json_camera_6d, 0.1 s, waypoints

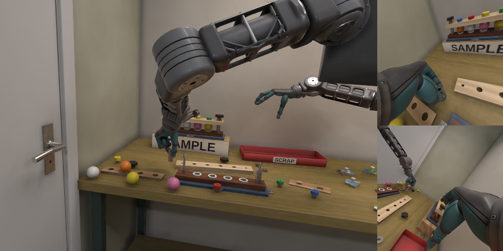R 365 -74 1188, -55 82 18, -84 -54 -10, 96, tips 15 -12 123, 21 106 124, 4 106 125, -13 107 122. L -68 105 999, 14 92 36, 63 20 -75, 5, tips 15 -32 124, 16 -59 125, 7 -44 64, -10 -41 57. Base. Camera 1263, 6 -97 -22
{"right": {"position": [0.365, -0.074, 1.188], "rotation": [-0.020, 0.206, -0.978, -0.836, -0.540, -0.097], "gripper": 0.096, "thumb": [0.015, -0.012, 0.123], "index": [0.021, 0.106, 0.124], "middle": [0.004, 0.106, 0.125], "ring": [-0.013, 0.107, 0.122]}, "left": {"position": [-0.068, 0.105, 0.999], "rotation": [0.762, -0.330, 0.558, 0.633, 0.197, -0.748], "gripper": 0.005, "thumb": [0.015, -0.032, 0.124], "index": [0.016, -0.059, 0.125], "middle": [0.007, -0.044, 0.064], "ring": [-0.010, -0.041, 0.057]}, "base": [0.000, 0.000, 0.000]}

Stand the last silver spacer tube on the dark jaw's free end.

{"right": {"position": [0.365, -0.074, 1.188], "rotation": [-0.020, 0.207, -0.978, -0.836, -0.540, -0.097], "gripper": 0.096, "thumb": [0.015, -0.012, 0.123], "index": [0.021, 0.106, 0.124], "middle": [0.004, 0.106, 0.125], "ring": [-0.013, 0.107, 0.122]}, "left": {"position": [-0.048, 0.051, 0.963], "rotation": [0.762, -0.323, 0.561, 0.633, 0.193, -0.750], "gripper": 0.000, "thumb": [0.017, -0.051, 0.117], "index": [0.019, -0.041, 0.118], "middle": [0.007, -0.045, 0.063], "ring": [-0.010, -0.043, 0.056]}, "base": [0.000, 0.000, 0.000]}
